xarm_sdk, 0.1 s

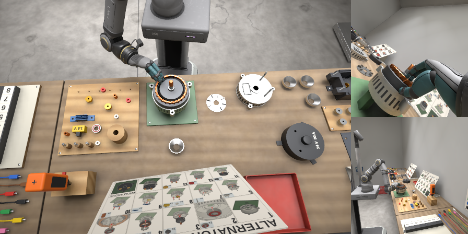R 439 10 106, 42 61 -67, 42 52 74, 27, tips 13 18 105, 18 57 105, 4 59 105. Base. Camera 784 94 674, -35 -2 -94, -9 100 1
arm.set_servo_cartesian([439.4, 9.9, 106.3, 132.1, -2.2, 143.3])
arm.set_gripper_position(285)
arm.move_thumb(13.1, 18.3, 104.9)
arm.move_index(17.6, 56.9, 105.0)
arm.move_middle(4.1, 58.9, 105.2)
base.move(0.0, 0.0, 0.0)

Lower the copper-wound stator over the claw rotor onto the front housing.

arm.set_servo_cartesian([439.7, 10.3, 105.7, 132.0, -2.2, 143.3])
arm.set_gripper_position(410)
arm.move_thumb(13.1, 10.3, 103.9)
arm.move_index(17.6, 64.9, 105.0)
arm.move_middle(4.1, 65.9, 105.2)
